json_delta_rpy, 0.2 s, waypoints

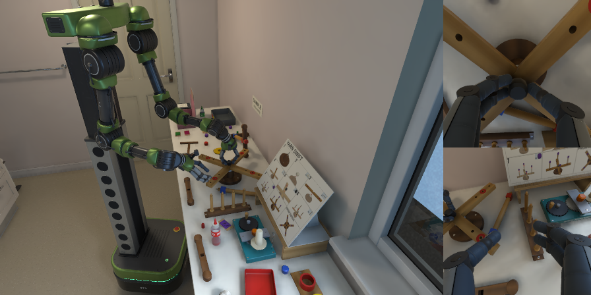R 469 -222 211, 75 16 -64, 21 -98 0, 49, tips 0 -34 146, 12 32 146, -12 32 146. L 553 39 111, -1 0 -100, 99 17 -1, 24, tips 0 24 145, 12 -16 146, -12 -18 146. Base. Camera 665 -1276 996, -10 85 -51, 99 10 -2

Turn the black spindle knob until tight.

{"right": {"position": {"x": 0.1, "y": 0.6, "z": 0.1}, "rotation": {"roll": -0.1, "pitch": 0.0, "yaw": 0.0}, "thumb": {"thumb_x": 0.0, "thumb_y": 0.1, "thumb_z": 0.0}, "index": {"index_x": 0.0, "index_y": 0.2, "index_z": 0.0}, "middle": {"middle_x": 0.0, "middle_y": 0.2, "middle_z": 0.0}}, "left": {"position": {"x": 0.3, "y": 0.8, "z": 0.3}, "rotation": {"roll": -0.2, "pitch": -0.4, "yaw": 28.0}, "grip": 0.23, "thumb": {"thumb_x": 0.0, "thumb_y": 2.1, "thumb_z": 0.0}, "index": {"index_x": 0.0, "index_y": -4.0, "index_z": 0.0}, "middle": {"middle_x": 0.0, "middle_y": -3.0, "middle_z": 0.0}}, "base": {"forward": 0.0, "left": 0.1, "turn_left": 0.0}}
